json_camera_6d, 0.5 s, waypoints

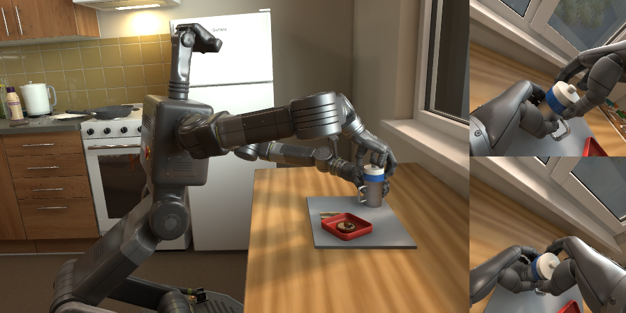R 414 49 1074, 7 96 27, 95 2 -31, 52, tips 13 12 124, 24 79 125, 5 79 125, -10 42 56, -22 42 51. L 418 97 1086, 1 55 -84, -100 7 3, 44, tips 15 -15 124, 19 -74 125, 4 -75 125, -12 -75 121, -28 -70 110. Base. Camera 474, -7 -96 -27
{"right": {"position": [0.414, 0.049, 1.074], "rotation": [0.306, -0.280, 0.910, 0.950, 0.022, -0.312], "gripper": 0.052, "thumb": [0.013, 0.012, 0.124], "index": [0.024, 0.079, 0.125], "middle": [0.005, 0.079, 0.125], "ring": [-0.010, 0.042, 0.056], "little": [-0.022, 0.042, 0.051]}, "left": {"position": [0.418, 0.097, 1.086], "rotation": [-0.077, -0.834, -0.547, -0.997, 0.072, 0.031], "gripper": 0.044, "thumb": [0.015, -0.015, 0.124], "index": [0.019, -0.074, 0.125], "middle": [0.004, -0.075, 0.125], "ring": [-0.012, -0.075, 0.121], "little": [-0.028, -0.070, 0.110]}, "base": [0.000, 0.000, 0.000]}

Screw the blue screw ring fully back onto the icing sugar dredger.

{"right": {"position": [0.413, 0.051, 1.072], "rotation": [0.986, -0.106, 0.129, 0.152, 0.252, -0.956], "gripper": 0.037, "thumb": [0.016, 0.045, 0.117], "index": [0.022, 0.062, 0.123], "middle": [0.005, 0.062, 0.120], "ring": [-0.010, 0.042, 0.056], "little": [-0.021, 0.042, 0.051]}, "left": {"position": [0.418, 0.101, 1.088], "rotation": [-0.066, -0.832, -0.550, -0.998, 0.061, 0.027], "gripper": 0.029, "thumb": [0.019, -0.063, 0.107], "index": [0.020, -0.045, 0.115], "middle": [0.005, -0.059, 0.120], "ring": [-0.011, -0.067, 0.119], "little": [-0.027, -0.070, 0.110]}, "base": [0.000, 0.000, 0.000]}
